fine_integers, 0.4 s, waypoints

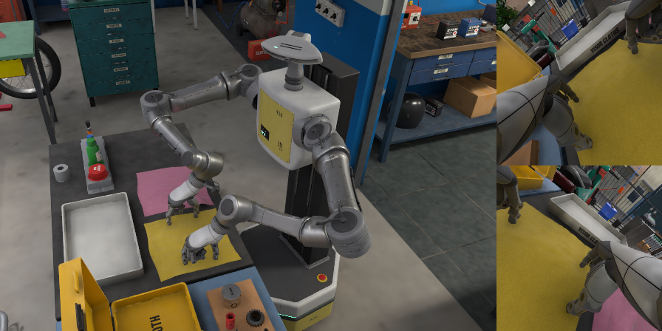R 529 61 16, -1 0 -100, 98 -18 -1, 53, tips 11 4 134, 16 99 136, 6 47 80, -11 44 71. L 554 251 15, 0 0 -100, -97 24 0, 54, tips 11 -3 134, 16 -98 136, 6 -47 81, -11 -43 72. Base. Camera 930 1114 1108, -42 -67 -61, -86 51 3
52949,6127,1599,-24025,-20116,82,5294,1093,371,13370,1604,9870,13563,641,4701,8002,-1059,4360,7140,55442,25062,1546,-19416,24675,-41,5357,1074,-275,13411,1623,-9803,13568,649,-4701,8051,-1093,-4344,7186,0,0,0

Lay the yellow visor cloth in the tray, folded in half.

52979,6100,1477,-24022,-20101,72,5136,1093,571,13370,1609,9764,13563,642,4694,8041,-1032,4354,7112,55437,25042,1430,-19429,24680,-18,3709,1077,-1594,13410,1699,-8506,13563,649,-4704,7632,-1093,-4344,6886,2,0,-2
